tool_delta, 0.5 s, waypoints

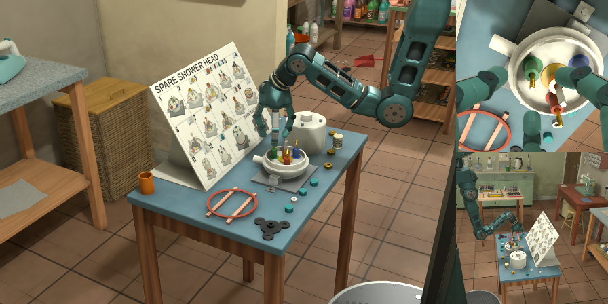R 115 642 1266, 0 100 0, 84 0 -55, 51, tips 0 -35 156, 29 17 156, -29 17 156. Base. Camera 766, -1 48 88, 100 2 0

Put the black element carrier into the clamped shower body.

R500500500500500500597t500451496i544525496m456525497
